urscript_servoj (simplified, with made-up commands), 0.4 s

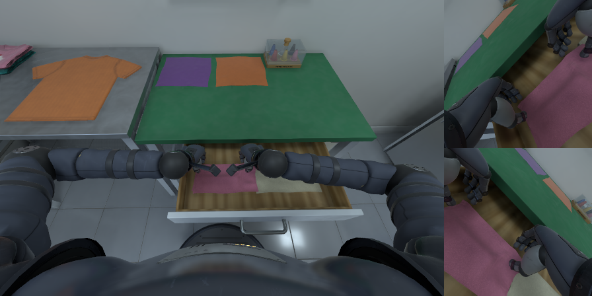R joints 46 43 -82 128 17 -79 72, 410 -91 692, -1 0 -100, 97 23 -1, 28, tips 15 25 125, 21 68 125, 4 68 125, -13 69 121, -28 71 109. L joints 57 41 -94 128 18 -79 82, 407 85 692, -1 0 -100, -98 21 1, 28, tips 15 -25 125, 21 -68 126, 4 -68 125, -13 -69 122, -28 -71 109. Torso joints 567. Base. Head 0 57. Camera 120 0 1264, 54 0 -84, 0 -100 0
right: servoj([0.8070, 0.7459, -1.4292, 2.2337, 0.2959, -1.3793, 1.2556])
right: rq_move(181)
right: set_thumb([0.015, 0.025, 0.125])
right: set_index([0.021, 0.068, 0.125])
right: set_middle([0.004, 0.068, 0.125])
right: set_ring([-0.013, 0.069, 0.121])
right: set_little([-0.028, 0.071, 0.109])
left: servoj([0.9920, 0.7230, -1.6384, 2.2334, 0.3187, -1.3734, 1.4312])
left: rq_move(181)
left: set_thumb([0.015, -0.025, 0.125])
left: set_index([0.021, -0.068, 0.126])
left: set_middle([0.004, -0.068, 0.125])
left: set_ring([-0.013, -0.069, 0.122])
left: set_little([-0.028, -0.071, 0.109])
set_torso([0.567])
set_base([0.000, 0.000, 0.0000])
set_head([-0.0015, 1.0015])

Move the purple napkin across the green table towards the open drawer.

right: servoj([0.8647, 0.7811, -1.3985, 2.3446, 0.3702, -1.4646, 1.2603])
right: rq_move(131)
right: set_thumb([0.015, 0.016, 0.125])
right: set_index([0.021, 0.078, 0.125])
right: set_middle([0.004, 0.078, 0.125])
right: set_ring([-0.013, 0.079, 0.121])
right: set_little([-0.027, 0.081, 0.109])
left: servoj([1.0415, 0.7234, -1.5973, 2.3314, 0.3853, -1.4757, 1.4351])
left: rq_move(130)
left: set_thumb([0.015, -0.016, 0.125])
left: set_index([0.021, -0.078, 0.126])
left: set_middle([0.004, -0.078, 0.126])
left: set_ring([-0.013, -0.079, 0.122])
left: set_little([-0.028, -0.081, 0.109])
set_torso([0.568])
set_base([0.000, 0.000, 0.0001])
